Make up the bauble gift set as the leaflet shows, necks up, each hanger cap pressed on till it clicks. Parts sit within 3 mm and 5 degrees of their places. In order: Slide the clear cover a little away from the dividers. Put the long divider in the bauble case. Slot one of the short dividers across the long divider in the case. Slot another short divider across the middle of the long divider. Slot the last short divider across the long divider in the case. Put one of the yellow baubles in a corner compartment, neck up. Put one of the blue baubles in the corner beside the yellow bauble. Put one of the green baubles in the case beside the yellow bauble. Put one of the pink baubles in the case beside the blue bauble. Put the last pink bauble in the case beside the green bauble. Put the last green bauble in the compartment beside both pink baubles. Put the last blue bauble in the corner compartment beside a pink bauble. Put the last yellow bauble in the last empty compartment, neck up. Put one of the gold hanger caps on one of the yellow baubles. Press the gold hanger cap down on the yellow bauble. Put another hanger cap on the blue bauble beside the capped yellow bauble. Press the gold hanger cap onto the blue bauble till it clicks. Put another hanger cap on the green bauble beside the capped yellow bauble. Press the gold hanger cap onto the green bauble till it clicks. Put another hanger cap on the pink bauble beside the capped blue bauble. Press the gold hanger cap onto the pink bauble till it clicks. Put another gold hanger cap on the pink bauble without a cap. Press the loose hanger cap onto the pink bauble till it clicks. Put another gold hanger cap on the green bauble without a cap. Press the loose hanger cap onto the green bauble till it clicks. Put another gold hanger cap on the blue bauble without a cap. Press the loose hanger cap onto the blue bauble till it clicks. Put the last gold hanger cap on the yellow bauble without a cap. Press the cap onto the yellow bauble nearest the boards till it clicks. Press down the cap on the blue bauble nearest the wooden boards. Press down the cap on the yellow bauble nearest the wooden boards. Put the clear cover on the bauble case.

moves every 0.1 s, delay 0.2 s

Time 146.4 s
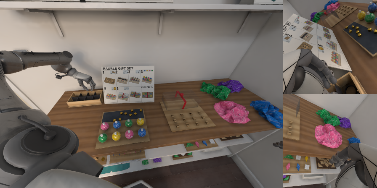C540 R636604277500600500546500589104t509490633i525612635m506613635r489613631e641525174 L397610397501600500402501482015t516465634i525434635m507434635r489456571e373530315 E527540

hold
hold
hold
B500498504
B502490515
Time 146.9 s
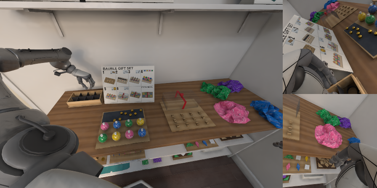C540 R636604277500600500546500589104t509490633i525612635m506613635r489613631e641525173 L397606397500600500402500482015t516465634i525434635m507434635r489456571e373529314 E527540

B504479531
B505469546
B506462557
B508457564
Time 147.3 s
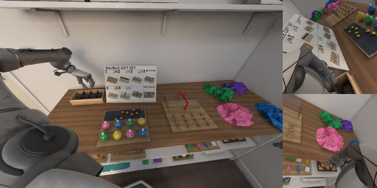C540 R637604277500600500546500589104t509490633i525612635m506613635r489613631e642525173 L398607396500600500402500482015t516465634i525434635m507434635r489456571e374529313 E527540

L500499499 B509455568
B509455568
B508459562
B506465552
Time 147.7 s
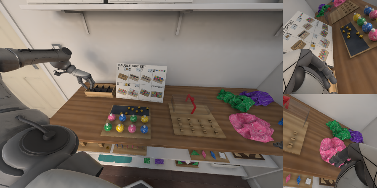C540 R637604277500600500546500589104t509490633i525612635m506613635r489613631e641525174 L397606397500600500402500482015t516465634i525434635m507434635r489456571e373529314 E527540

B504474539
B503485524
hold
hold
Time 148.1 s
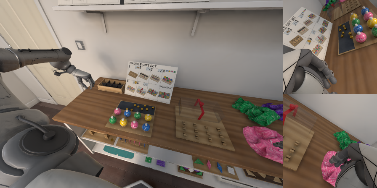C540 R636605277500600500545500589104t509490633i525612635m506613635r489613631e640525174 L397606397500600500402500482015t516465634i525434635m507434635r489456571e372529314 E527540

hold
hold
hold
hold
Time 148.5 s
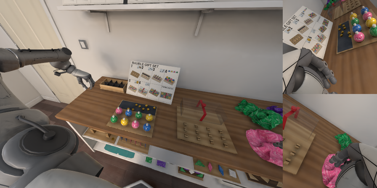C540 R637604277500600500545500589104t509490633i525612635m506613635r489613631e641525173 L397607396500600500402500482015t516465634i525434635m507434635r489456571e373529313 E527540

hold
hold
hold
hold
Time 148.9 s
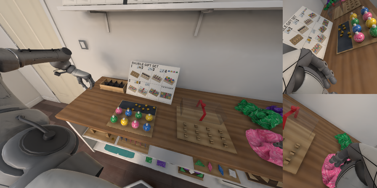C540 R636604277500600500546500589104t509490633i525612635m506613635r489613631e641525173 L397606397500600500402500482015t516465634i525434635m507434635r489456571e373529314 E527540

E496501
E478504
E457507
E445509
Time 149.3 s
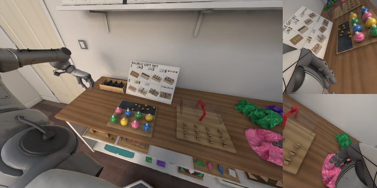C541 R636604279500600500545500589104t509490633i525612635m506613635r489613631e641525175 L396606396500600500402500481015t516465634i525434635m507434635r489456571e372529313 E527540

E455507
hold
hold
hold
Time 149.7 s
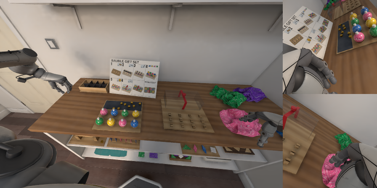C542 R623604305500600500526500597104t509490633i525612635m506613635r489613631e649525204 L365606372500600500408500462015t516465634i525434635m507434635r489456571e358528286 E515542

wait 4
Lt499502501i500496501m500501499
Lt498513503i499483503m499511491
Lt495529502i496468502m498520471
Lt494536499i493463498m499518455
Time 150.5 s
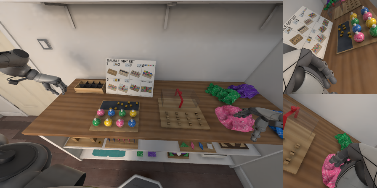C543 R622604308500600500524500597104t509490633i525612635m506613635r489613631e650525208 L361606369500600500408500460016t516466634i525433636m507434635r489456571e357528283 E514542

Lt495532497i493471496m500506462
Li494484496m501501478
Lt499509498
Lm501500494
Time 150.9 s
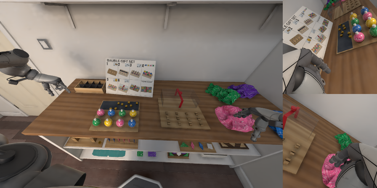C543 R622604308500600500524500597104t509490633i525612635m506613635r489613631e650525208 L361606369500600500408500460061t510501635i519393636m506454591r489456571e357528283 E514542

Lt500498500i500501500
L506499496500502500500t501494501i500503501
L514500493500504500500t501491500i500506500
L522501490500506500500t502490500i500507499
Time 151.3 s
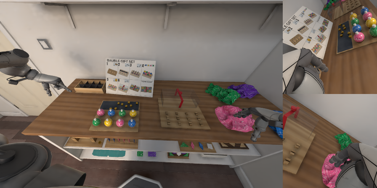C543 R622604308500600500524500597104t509490633i525612635m506613635r489613631e650525208 L361606369500600500408500460071t509509633i516391635m507453581r489456571e357528283 E514542

L528502488500508500500t502490500i500508499
L531503486500510500500t502490498i500508499
L531502486500510500500t502489494i500509496
L531502486500510499500t503489491i500510492
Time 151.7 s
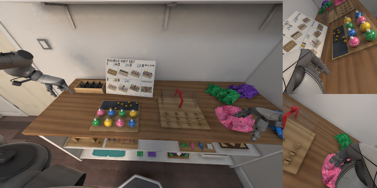C543 R622604308500600500524500597104t509490633i525612635m506613635r489613631e650525208 L370607366500600500405500468054t511497634i516401635m507453580r489456571e356526281 E514542

L531503486500510499500t503490491i500510490
L531503486500509500500t502490494i500510492
L531502486500509500500t502491497i501510496
L530502486500510499500i501510499
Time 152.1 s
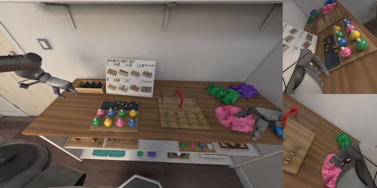C543 R622604308500600500524500597104t509490633i525612635m506613635r489613631e650525208 L383608360500600500402500482033t514483625i516414628m507453580r489456571e356525279 E514542

L530503486500510499500i501505500
L531503486500509499500t500498500i500505500
L531503487500509500500t500497500i500504500
L530502487500509500500
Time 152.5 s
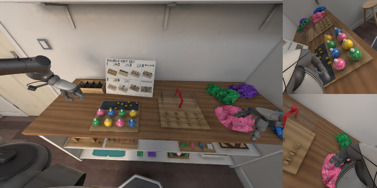C543 R622604308500600500524500597104t509490633i525612635m506613635r489613631e650525208 L397610354499600501400499497019t515475622i517425624m507453580r489456571e356525279 E514542

L531502486500509499500i500501500
L530503486499510499500t500496499i501504498m500500499r500500499
L530503486499510500500t500498500i500501500m499500500r500501500
L530503486500509500500t500498499i500503499m499500500r500501500
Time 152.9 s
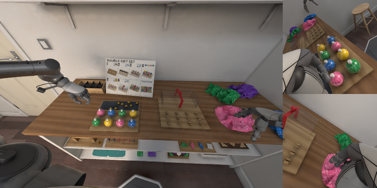C543 R622604308500600500524500597104t509490633i525612635m506613635r489613631e650525208 L410611349500600501401499510015t516472622i518429624m507453580r489456571e357526281 E514542

L531503486500509499500t500499501i499498501m500500501r500500501
L531503486500510499500t500499500i500499500
L530503486500510500500
L530505486500510500500e506507518
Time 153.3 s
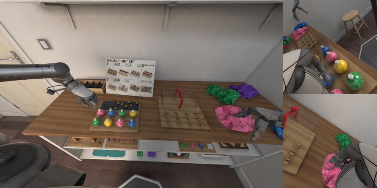C543 R622604308500600500524500597104t509490633i525612635m506613635r489613631e649525208 L423613343500600500403500525012t516470622i518430623m506453580r489457571e357529285 E514542

L530506487500510499500
L529509487500510499500
L527512487500511500500
L520515491500510500500
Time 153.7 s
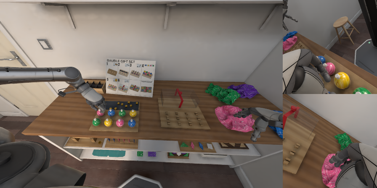C543 R622604308500600500524500597104t509490633i525612635m506613635r489613631e649525208 L438616337500600500409500541012t516469622i518429623m507453580r489457572e360534295 E514542

L512516494500508499500
L505512497500505499500
L501504498
hold
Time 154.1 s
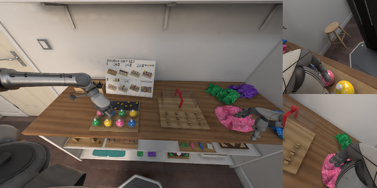C543 R622604308500600500524500597104t509490633i525612635m506613635r489613631e649525208 L445622334500600500415500552012t516469622i518429623m507453580r489457572e363539301 E514542

hold
hold
hold
L499500499
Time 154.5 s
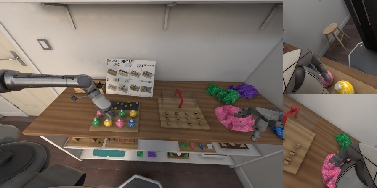C543 R622604308500600500524500597104t509490633i525612635m506613635r489613631e649525208 L446623334500600500416500554012t516469622i518429623m507453580r489457572e363539301 E514542

hold
L499500499
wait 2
L500505495
L500510492501501500500t500499500i500501500
L500512494t500495500i500505500
L500512497
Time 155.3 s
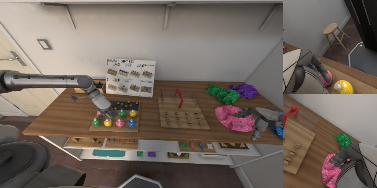C543 R622604308500600500524500597104t509490633i525612635m506613635r489613631e649525208 L446624333500600500416500554012t516469622i518429623m507453580r489457572e363540301 E514542

L500508499t501495500i501505500
L500502499t501495500i501505500
Lt501495500i500500501
Lt500499500i499500500
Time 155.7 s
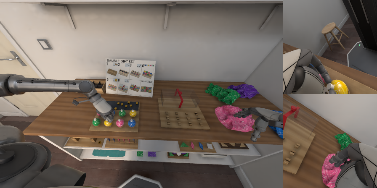C543 R622604308500600500524500597104t509490633i525612635m506613635r489613631e649525208 L446629331500600500416500554005t517465622i518433624m507453580r489457572e363542302 E514542

L499499499t500498499i500504498m500500499r500500499
L499493500500498500500t500496498i501507497m500500497r500500497
L500484500500496500500t500494498i501508497m500500496
L500473499500491500500t500493498m500500496r500500497
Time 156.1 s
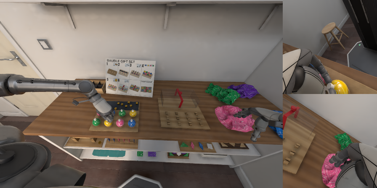C543 R622604308500600500524500597104t509490633i525612635m506613635r489613631e649525208 L446629331500600501416500554002t518462622i518434624m507453580r489457572e363542302 E514542

L499466500500486500500t500493498i501507497m500500497r500500497
L495465503500483500500t500493498m500500497r500500497
L493467507500481499500t500493498m500500497r500500497
L490473511499481499500t500493498m500500497r500499497
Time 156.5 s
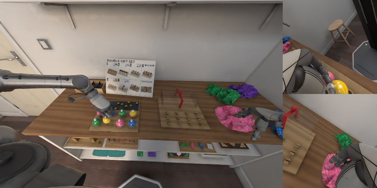C543 R622604308500600500524500597104t509490633i525612635m506613635r489613631e649525208 L446619332500600501410499543000t518461622i519437623m507453575r489457568e361535296 E514542

L486479516500481500500t500493498m500500497r500499497
L482485520500481500500
L479490524500481499500t500493498m500500497r500499497
L476496528500481500500
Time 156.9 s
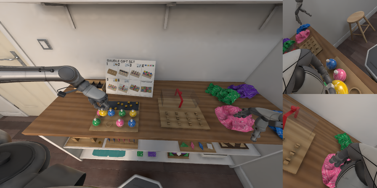C543 R622604308500600500524500597104t509490633i525612635m506613635r489613631e649525208 L441607337500600500401500516000t518461622i519437623m507453572r489456564e358528287 E514542

L474500531500481500500
L472502532501481500500t500493497m500499499r500498499
L471502533501481500500
L472502532501481501500
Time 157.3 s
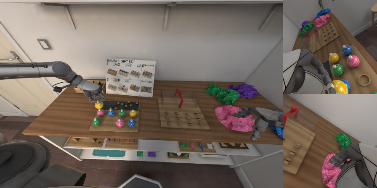C543 R622604308500600500524500597104t509490633i525612635m506613635r489613631e649525208 L432605349500600500401500487000t518461622i519437623m507453569r489455561e357526283 E514542

L472503532501481501500
L472503533501481500500
L472503533501481500500
L472502533501481501500
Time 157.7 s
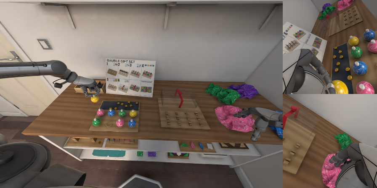C543 R622604308500600500524500597104t509490633i525612635m506613635r489613631e649525208 L418606365500600500410500456000t518461622i519437623m507452568r489453560e357527283 E514542

L472502532501481501500
L473502532501481501500e503505511
L473503532501481501500e504505513
L473502533501481501500
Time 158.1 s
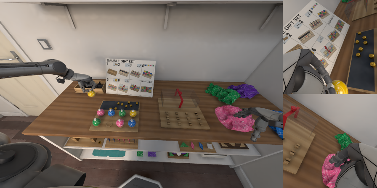C543 R622604308500600500524500597104t509490633i525612635m506613635r489613631e650525208 L407607378501600500424500435000t518461622i519437623m507452568r489453560e357529286 E514542

L472503533501481501500
L472502533501481501500
L472502533501481501500
L473502533501481501500
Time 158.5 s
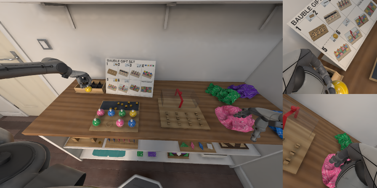C543 R622604308500600500524500597104t509490633i525612635m506613635r489613631e650525208 L395608393501600499446500416000t518461622i519437623m507452568r489453560e359532291 E514542

L473503533501481501500
L473503533501481501500
L473502533501481501500
L473502533501481501500
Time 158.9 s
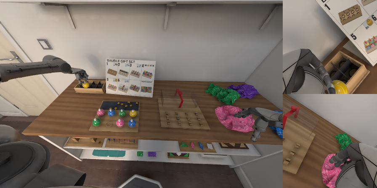C543 R622604308500600500524500597104t509490633i525612635m506613635r489613631e650525208 L383610407501600499472500404000t518461622i519437623m507452568r489453560e362537299 E514542

L473502533501481501500e519514528
L473503532501481502500e522515530
L475504532501481502500e527516532
L477506529501481502500
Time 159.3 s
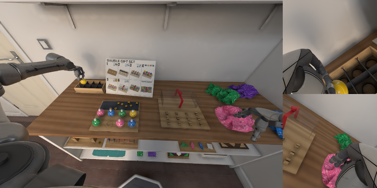C543 R622604308500600500524500597104t509490633i525612635m506613635r489613631e650525207 L371611422502600499500499400000t518461622i519437623m507452568r489453560e368543310 E514542

L480506525501483502500
L487508516501487502500
L494508508501491502500
L498504503
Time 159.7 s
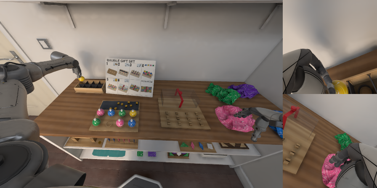C543 R622603307500600500524500597104t509490633i525612635m506613635r489613631e649524207 L360613434501600500527499404000t518461622i519437623m507452568r489453560e380550323 E514542

hold
hold
hold
hold
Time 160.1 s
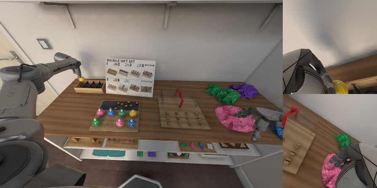C543 R622603307500600500524500597104t509490633i525612635m506613635r489613631e649524207 L359616437500600500535500406000t518461622i519437623m507452568r489453560e384553326 E514542

hold
L501499498
hold
L501498498
L501498498
hold
L500500498500499499500
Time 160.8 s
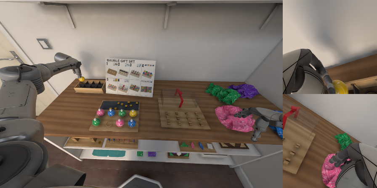C543 R622603307500600500524500597104t509490633i525612635m506613635r489613631e649524207 L359616437500600501534501406000t518461622i519437623m507452568r489453560e384553326 E514542

L498505496503499498500
L498512495505499498500
L498521495
L500527497502500499500
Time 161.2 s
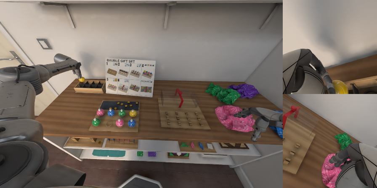C543 R621604307500600500524500597104t509490633i525612635m506613635r489613631e649524207 L358617436501600503535503407000t518461622i519437623m507452568r489453560e382553325 E514542

L500524499
L501517499t500495499i501506498
L501508498t500498499i500502499
Lt500501500i500499500
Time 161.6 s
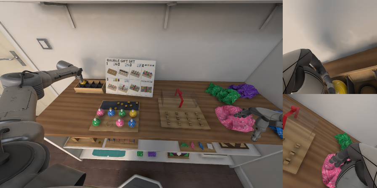C543 R622603307500600500524500597104t509490633i525612635m506613635r489613631e649524207 L358628436502600505536504407000t518461622i519437623m507452568r489453560e382558324 E514542

L500500498
Lt500501500i500499500
Lt500501500i500499500
Lt500503500i500497500
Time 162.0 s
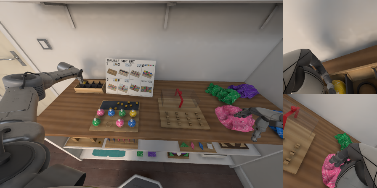C543 R622603307500600500524500597104t509490633i525612635m506613635r489613631e649524207 L358629436502600506536505407002t518462622i519435623m507452568r489453560e382560324 E514542

Lt499507500i499494500m500501503r500502503
Lt499508500m500500506r500503507
L501496498t499508500m500502508r500503507
L501489498500501500500t500502500m500500507r500501507
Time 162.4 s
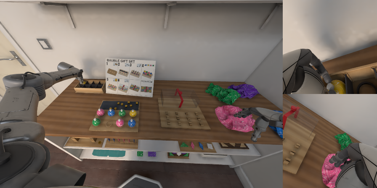C543 R622603307500600500524500597104t509490633i525612635m506613635r489613631e649524207 L358630436502600506536504407008t517466622i518431623m507453570r489454562e382560324 E514542

L503484496500505500500t500499501m500500506
L509483490500511500500r500500503
L516486483500516500500e482482483
L522490476500519501500
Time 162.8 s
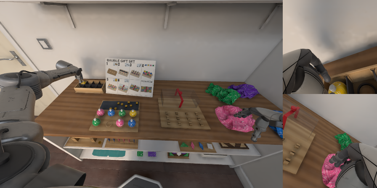C543 R622603307500600500524500597104t509490633i525612635m506613635r489613631e649524207 L359625435502600505531504405013t516470622i518429623m507453579r489456570e380558323 E514542

L526494473500519500500i500501500
L528497471500519500500
L529498471500520500500
L530499471499520500500
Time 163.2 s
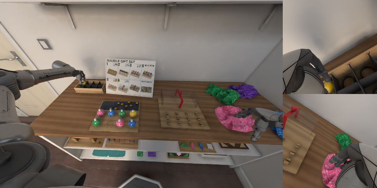C543 R622604307500600500524500597104t509490633i525612635m506613635r489613631e650524207 L369623426502600505504505400012t516469622i518429623m507453580r489456571e371551313 E514542

L530499471499520499500
L530499470499520499500
L530498470499520500500
L530499470499520500500
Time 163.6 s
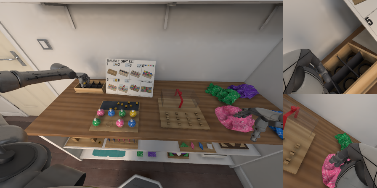C543 R622604308500600500524500597104t509490633i525612635m506613635r489613631e650525207 L382623413502600504474505403012t516469622i518429623m507453580r489456571e365546305 E514542

L530499471499519499500
L530500471499519500500
L530500471499520500500e498494494
L530499471499520500500e499495497
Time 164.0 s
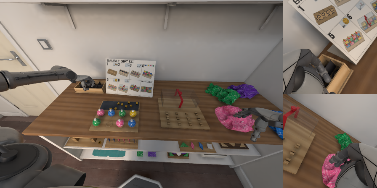C543 R622604308500600500524500597104t509490633i525612635m506613635r489613631e650525208 L394622401502600503448504415012t516469622i518429623m507453580r489456571e361542299 E514542

L531499471499520500500e499497497
L530500471499520500500
L530499471499520500500
L530499471499520500500
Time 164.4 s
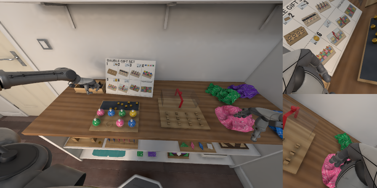C543 R622604308500600500524500597104t509490633i525612635m506613635r489613631e649524208 L407622389502600502425503434012t516469622i518429623m507453580r489456571e360539296 E514542

L530499471499519500500
L530500471499519500500
L530499471499520500500
L530499470499520500500
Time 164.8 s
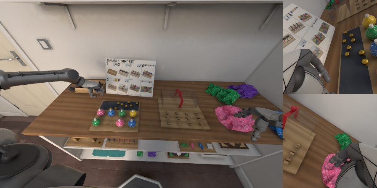C543 R622604308500600500524500597104t509490633i525612635m506613635r489613631e649525208 L420622377501600502409502458012t516469622i518429623m507453580r489456571e360539295 E514542

L530500471499520500500
L529500471499520500500
L529500471499519500500e506502511
L528499472499518500500e506502511
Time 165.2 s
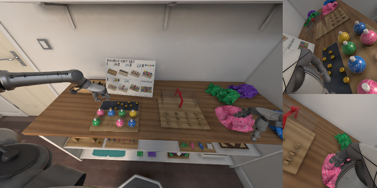C543 R622604308500600500524500597104t509490633i525612635m506613635r489613631e649525208 L434622363501600501401501490012t516469622i518429623m507453580r489456571e360541297 E514542

L525499476500516500500
L518499482500512500500
L511499489499508500500
L505499495
